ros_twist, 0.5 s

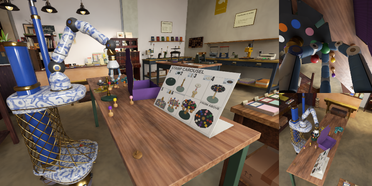R 478 -101 982, 0 0 -100, 64 -77 0, 16, tips 0 -16 146, 13 7 146, -14 8 146. Base. Camera 465 -1096 1191, 19 93 -32, 98 -22 -4

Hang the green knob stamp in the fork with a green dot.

twist: {linear: {x: -0.005, y: 0.005, z: -0.006}, angular: {x: 0.00, y: 0.01, z: 0.00}}
gripper: {position: 0.019}
thumb: {thumb_x: 0.000, thumb_y: -0.019, thumb_z: 0.006}
index: {index_x: 0.024, index_y: 0.012, index_z: 0.012}
middle: {middle_x: -0.023, middle_y: 0.013, middle_z: 0.011}
cmd_vel: {linear: {x: 0.000, y: 0.000}, angular: {z: 0.000}}
